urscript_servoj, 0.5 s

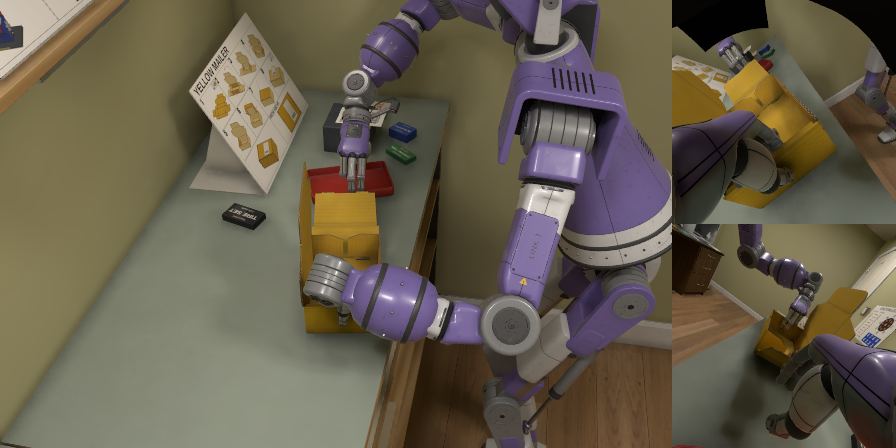R joints 110 54 -124 99 -21 34 79, 420 -113 889, 0 31 -95, 1 95 31, 38, tips 15 21 124, 23 73 126, 6 73 125, -10 40 66. L joints 30 41 0 100 79 -94 -75, 398 277 860, 5 -1 -100, -6 100 -1, 3, tips 16 -47 123, 24 -66 124, 7 -65 124, -10 -43 55. Torso joints 463. Base. Camera 204 1338 1921, 14 -78 -61, -99 -15 -4
servoj([1.9282, 0.9344, -2.1614, 1.7359, -0.3677, 0.5858, 1.3860]) # right
rq_move(154) # right
set_thumb([0.015, 0.021, 0.124]) # right
set_index([0.023, 0.073, 0.126]) # right
set_middle([0.006, 0.073, 0.125]) # right
set_ring([-0.010, 0.040, 0.066]) # right
servoj([0.5227, 0.7168, -0.0023, 1.7369, 1.3784, -1.6391, -1.3074]) # left
rq_move(247) # left
set_thumb([0.016, -0.047, 0.123]) # left
set_index([0.024, -0.066, 0.124]) # left
set_middle([0.007, -0.065, 0.124]) # left
set_ring([-0.010, -0.043, 0.055]) # left
set_torso([0.463])
set_base([0.000, 0.000, 0.0000])

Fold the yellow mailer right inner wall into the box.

servoj([1.8565, 0.8979, -2.0837, 1.7192, -0.3106, 0.5644, 1.3482]) # right
rq_move(155) # right
set_thumb([0.015, 0.020, 0.124]) # right
set_index([0.023, 0.074, 0.126]) # right
set_middle([0.006, 0.074, 0.125]) # right
servoj([0.5242, 0.7070, -0.0237, 1.7046, 1.3571, -1.6313, -1.3232]) # left
rq_move(255) # left
set_thumb([0.020, -0.076, 0.106]) # left
set_index([0.021, -0.051, 0.120]) # left
set_middle([0.006, -0.051, 0.119]) # left
set_ring([-0.010, -0.042, 0.056]) # left
set_torso([0.462])
set_base([0.000, 0.000, 0.0003])
